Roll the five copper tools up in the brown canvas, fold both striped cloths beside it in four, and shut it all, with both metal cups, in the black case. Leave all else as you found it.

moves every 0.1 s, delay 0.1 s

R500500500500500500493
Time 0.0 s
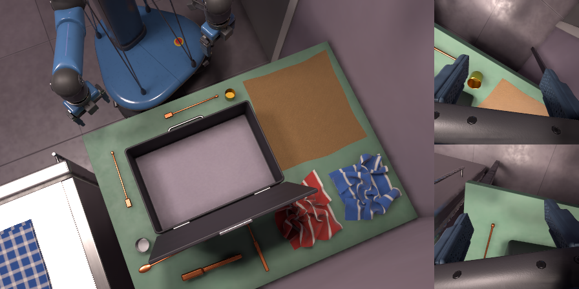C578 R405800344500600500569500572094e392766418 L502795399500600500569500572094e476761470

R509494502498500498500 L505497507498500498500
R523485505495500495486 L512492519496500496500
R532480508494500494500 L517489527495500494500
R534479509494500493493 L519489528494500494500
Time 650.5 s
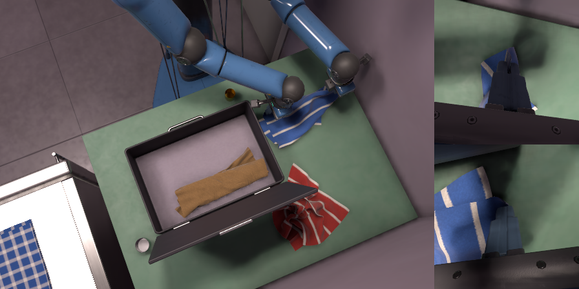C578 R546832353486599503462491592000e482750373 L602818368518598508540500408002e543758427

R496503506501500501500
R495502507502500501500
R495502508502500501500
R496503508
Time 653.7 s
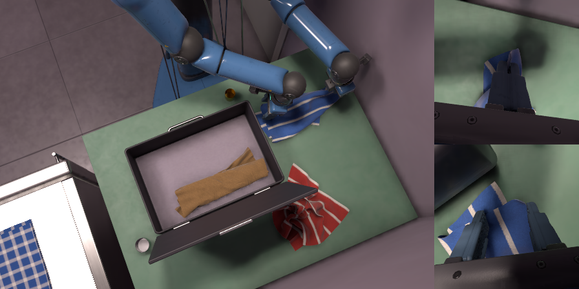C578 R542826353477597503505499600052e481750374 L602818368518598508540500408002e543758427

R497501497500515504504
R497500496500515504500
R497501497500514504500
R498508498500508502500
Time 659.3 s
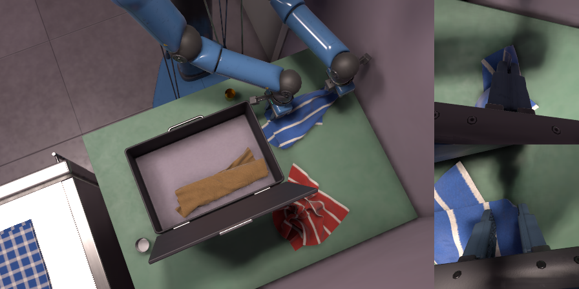C578 R548833351491599492462504592031e479751375 L601818368518598508540500408002e543758427

R500502497
R500502498501500501496
R499502498
R499502498500500500495
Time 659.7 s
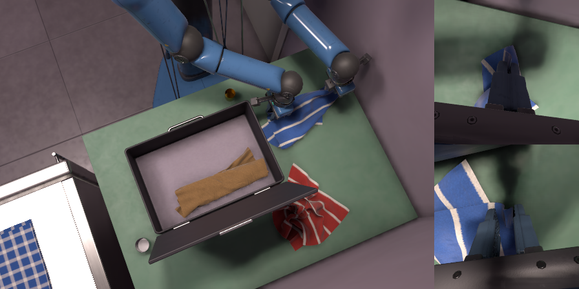C578 R548832350490599492462504592022e480751375 L601818368518598508540500408002e543758427

R500502497
R500502497501500501496
R500502497
R499502497500500500493
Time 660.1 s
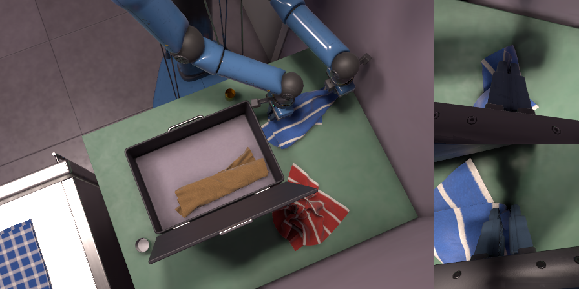C578 R549832349490599492462503592013e481750374 L601818368518598508540500408002e543758427

R500502496500500500493
R500502497
hold
hold
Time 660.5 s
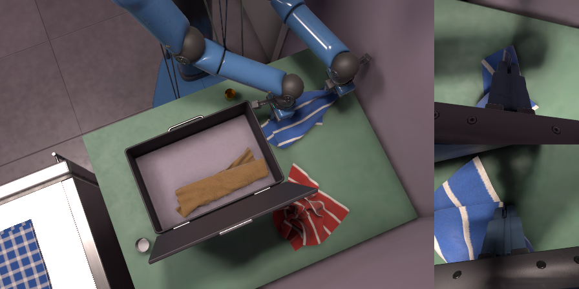C578 R549832348491599492462504592004e481750374 L601818368518598508540500408002e543758427

hold
R499502499
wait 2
R499498499
R499493499
R500490499
R500489500500500500495
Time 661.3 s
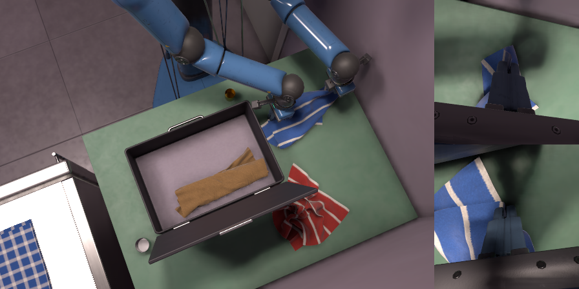C578 R549830348490599492462503592003e480750374 L602818368518598508540500408002e543758427

R499487500
R499486499499500500500
R499485498
R500485498
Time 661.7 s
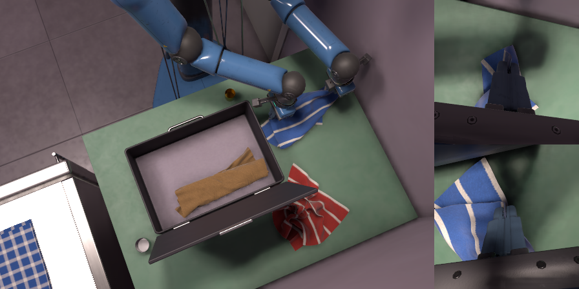C578 R549825347491599491462504592003e479751374 L602818368518598508540500408002e543758427

R500485498499500500500
R499486498
R500492499
R500498500
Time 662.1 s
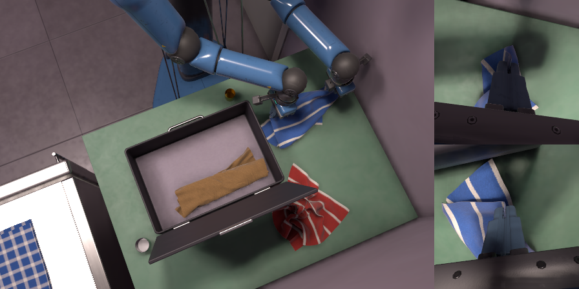C578 R548818346491599491462505592003e478752375 L602818368518598508540500408002e543758427

hold
hold
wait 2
R501490496499500499500 L501490497499500499500
R502480492498500499500 L503480493498501498500
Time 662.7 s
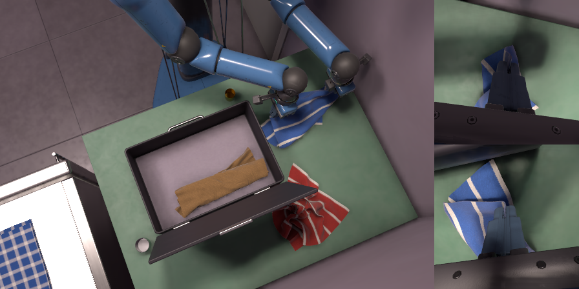C578 R549817346491599490462506592003e478752375 L602817367519598507540499408002e543758427

R502477491498500499500 L504477492497501498500
R502478491498500499500 L504478492497501498500
R502478491498500499500 L504478492497500498500
R503477491498500499500 L504478491497500498500
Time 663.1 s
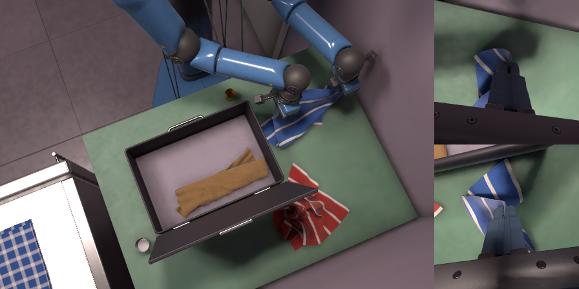C578 R550807342493599487462509592003e478752374 L604806364522597503539494408002e543758426

R503477490498500499500 L503478492497501498500
R503478490498500498500 L503478492498501498500
R504478489 L504478490498500499500
R504479488498500499500 L506478488498500499500
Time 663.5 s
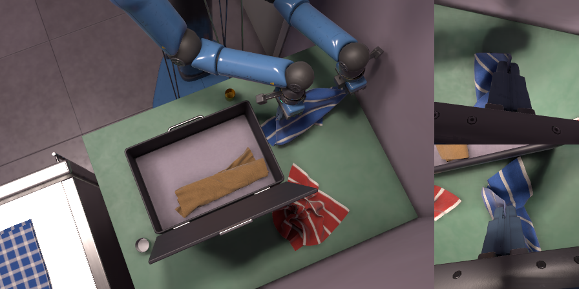C578 R551797337496599485462513592003e479751372 L605797360525597499538489408002e545758423

R505479487498500499500 L506479487498500499500
R505479487498500499500 L506480487498500499500
R505479487498500499500 L506479488498500499500
R504480487498500499500 L506478487498500499500
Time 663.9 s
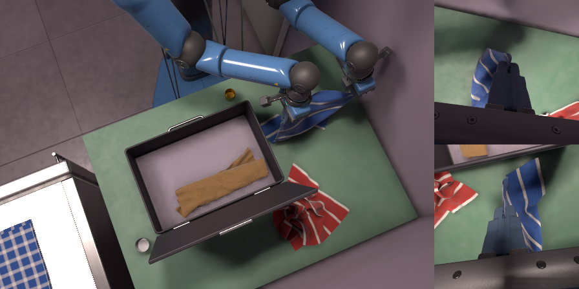C578 R553787331497598482462516591003e483749370 L608787354526596496538486409002e549758418

R505479487498500498500 L505479487498500499500
R504480488498500498500 L505481488498500499500
R502488493 L503488493
R501496498499500500500
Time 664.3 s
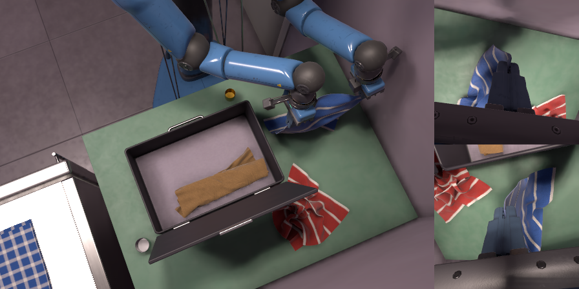C578 R555780326500598480462519591003e485747368 L610780349527596494538483409002e553757412

hold
hold
R500500500
hold
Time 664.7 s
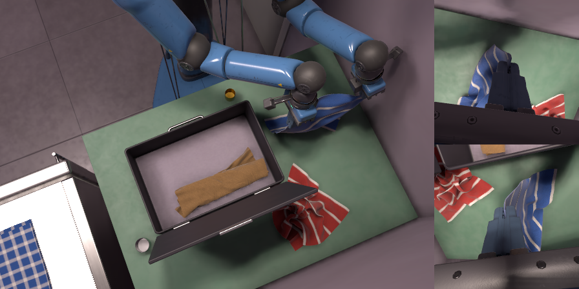C578 R555780327499598479463519591003e485747368 L610780349527596494538483409002e553757412

R500498500 L500498500
R500493500e500493500 L500492500e500493501
R500484500e500484500 L500484500e499484501
R500478500e500479500 L500478500e500479501
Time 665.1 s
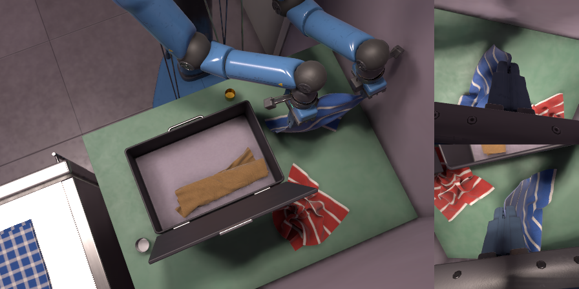C578 R555776326499598479463519591003e486744368 L610776349527596494538483409002e553754412

R499475501e500479500 L499476500e500479500
R499475501e501479500 L500475500e501479499
R500479500e500480500 L500479500e500480501
R500486500e499481500 L500486500e498481503
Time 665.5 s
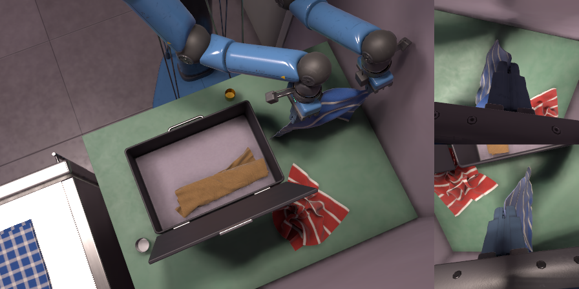C578 R555765326499598479463519591003e486734368 L610765349527596493538483409002e553745412

hold
hold
hold
hold
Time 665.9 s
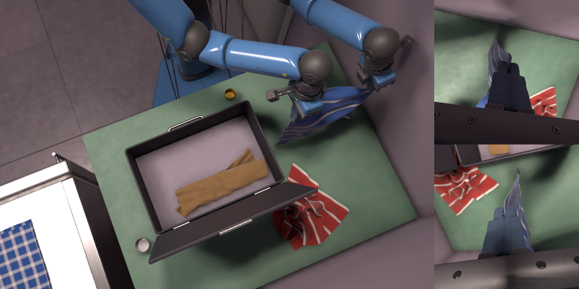C578 R555764327499598479463519591003e485732368 L610764349527596494538483409002e553742413

hold
hold
hold
hold
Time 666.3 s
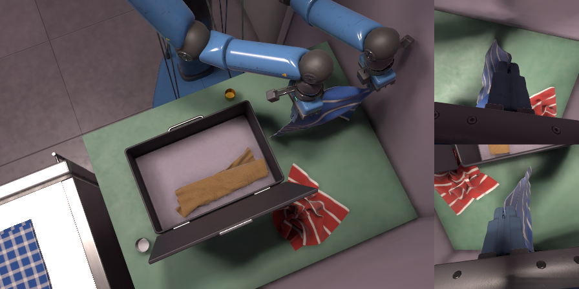C578 R555764327499598479463519591003e485732368 L610764349527596494538483409002e553742412

hold
hold
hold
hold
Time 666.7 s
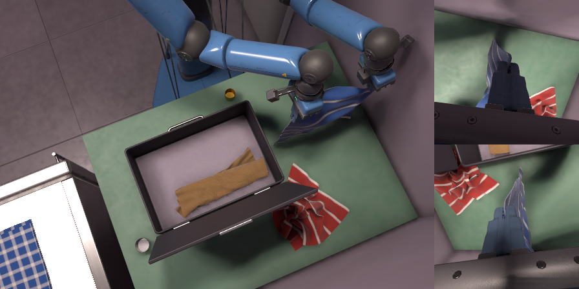C578 R555764327499598479463519591003e485732368 L610764349527596494538483409002e553742412

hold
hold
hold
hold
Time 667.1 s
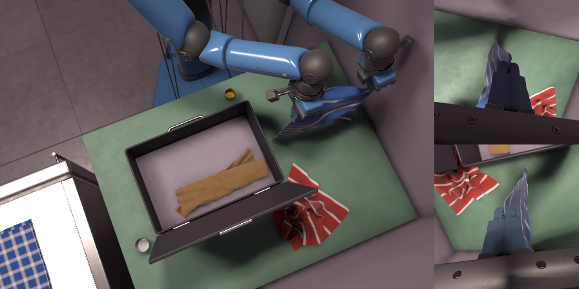C578 R555764327499598479463519591003e485732368 L610764349527596494538483409002e553742412

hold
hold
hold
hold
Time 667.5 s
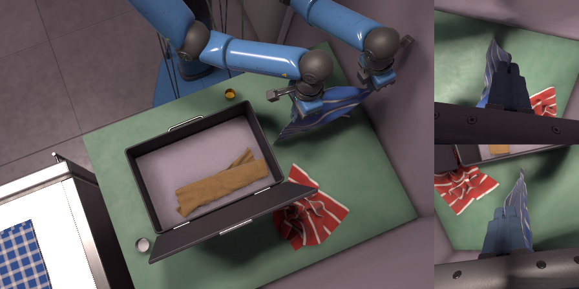C578 R555764327499598479463519591003e485732368 L610764349527596494538483409002e553742412

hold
R500502495 L501502497499501500500
R501505489501500500500 L503504493
R501506487 L504505491
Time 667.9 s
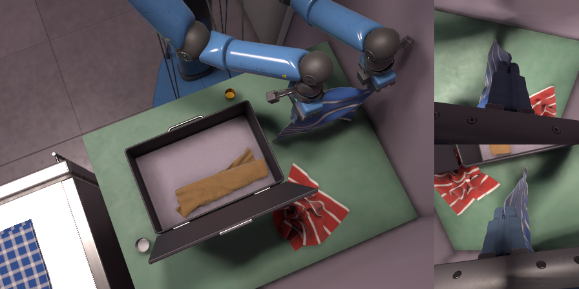C578 R555765324499598480463518591003e486731367 L610765348527596493537482409002e553742412

R501506489501500501500 L503506492
R500508497 L500509499
R497510505501500500500 L497510506500500500500
R495511510 L496511510501500501500
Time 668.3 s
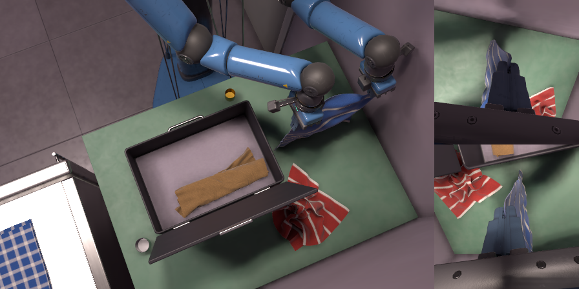C578 R555769322498598482462516591003e486731366 L611769347527596493537483409002e553742413

R496511511501500500500 L496511511
R496512510502500501500 L496512510501500500500
R496512509 L496512509502500500500
R496512510502500501500 L495513509502500501500
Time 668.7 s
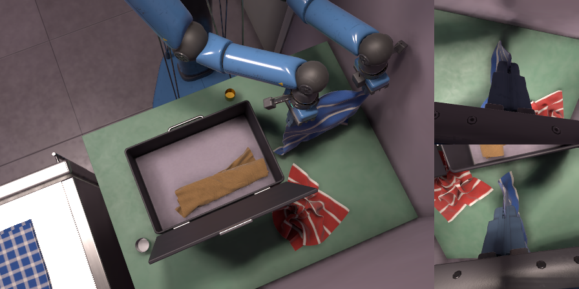C578 R553774327497599483462514592003e483733368 L609774351526596495538485409002e550743416

R495513512 L495513512502500501500
R494513514502500501500 L495513513502500501500
R494512514502500501500 L494512514502500501500
R494513514502500501500 L494512514502500501500
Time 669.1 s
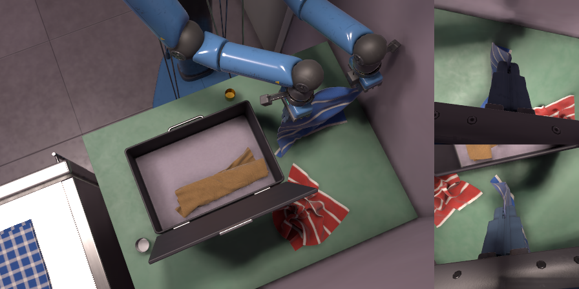C578 R551780332496599487462511592003e480735370 L607780357524597498538489408002e547743421

R494513514502500500500 L495513513502500500500
R494513513502500500500 L495513512502500500500
R494513513502500501500 L494513512502500501500
R495512513502500501500 L495512512502500501500
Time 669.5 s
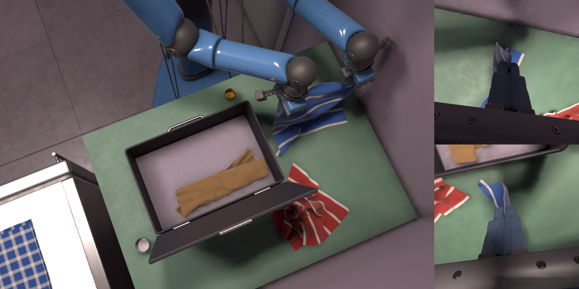C578 R548786339495599489462508592003e477736373 L604786362524597501538492408002e544743425

R495512512502500501500 L495512512502500501500
R495512512502500501500 L495512512
R495512512502500500500 L495512512502500500500
R495512512502500500500 L495512512
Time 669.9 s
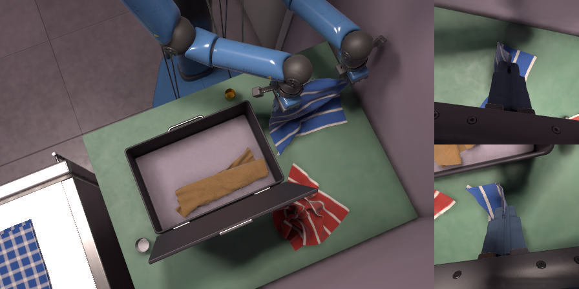C578 R546792344494600492462505592003e474737374 L602792368523597504538495408002e541743429

R494512512502500501500 L495512511501500501500
R495512512 L495512511502500501500
R496511511501499500500 L496511510
R497506507 L498506506
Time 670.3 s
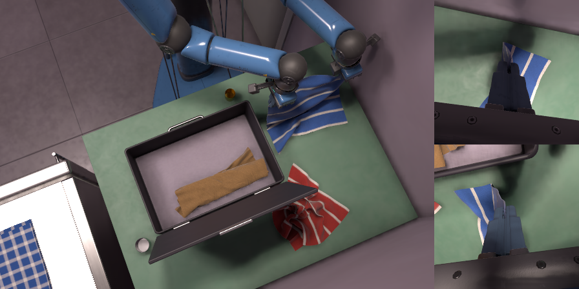C578 R544797349493600494461503592003e472738376 L600797372522597506538497408002e539743432

R499502502501500500500 L499502502
R500500500
hold
hold
